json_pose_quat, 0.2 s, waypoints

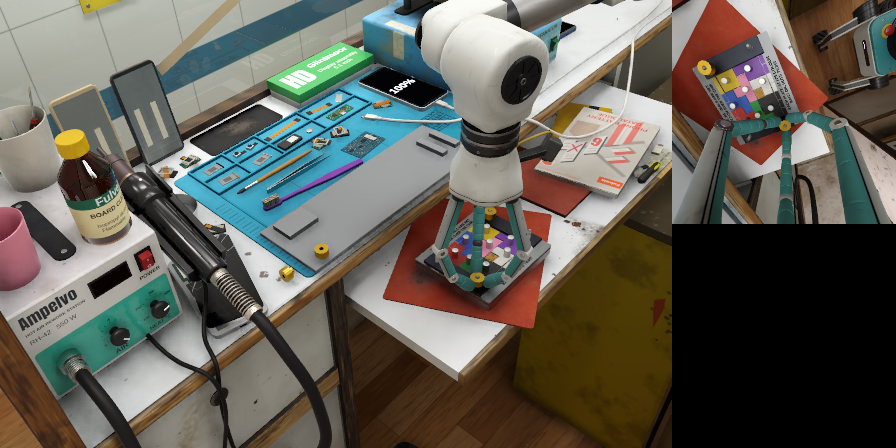R 548 8 747, 0 0 -100, -60 80 0, 11, tips 0 -11 198, 13 2 199, -7 9 199. Base. Camera 235 498 1339, 57 -49 -65, -70 -71 -8
{"arm": {"position": [0.548, 0.008, 0.747], "rotation": [0.002, -0.314, 0.949, 0.000], "gripper": 0.011, "thumb": [0.000, -0.011, 0.198], "index": [0.013, 0.002, 0.199], "middle": [-0.007, 0.009, 0.199]}, "base": [0.000, 0.000, 0.000]}

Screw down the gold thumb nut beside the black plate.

{"arm": {"position": [0.548, 0.009, 0.748], "rotation": [0.002, -0.365, 0.931, 0.000], "gripper": 0.007, "thumb": [0.000, 0.003, 0.193], "index": [-0.014, -0.002, 0.189], "middle": [0.009, -0.011, 0.189]}}
